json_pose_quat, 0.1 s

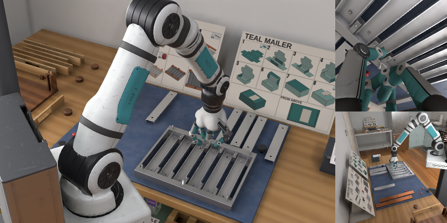R 539 182 876, 7 7 -100, -55 83 2, 43, tips 0 -28 146, -20 7 92, 17 25 147, -18 25 147, 14 4 120. Base. Camera -183 -720 1833, 42 69 -59, 87 -50 4
{"arm": {"position": [0.539, 0.182, 0.876], "rotation": [0.042, -0.287, 0.957, 0.021], "gripper": 0.043, "thumb": [0.000, -0.028, 0.146], "index": [-0.020, 0.007, 0.092], "middle": [0.017, 0.025, 0.147], "ring": [-0.018, 0.025, 0.147], "little": [0.014, 0.004, 0.120]}, "base": [0.000, 0.000, 0.000]}

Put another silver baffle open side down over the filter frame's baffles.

{"arm": {"position": [0.591, 0.168, 0.876], "rotation": [0.037, -0.291, 0.956, 0.017], "index": [-0.020, 0.007, 0.093], "middle": [0.018, 0.025, 0.146], "ring": [-0.018, 0.024, 0.146], "little": [0.016, 0.005, 0.117]}}
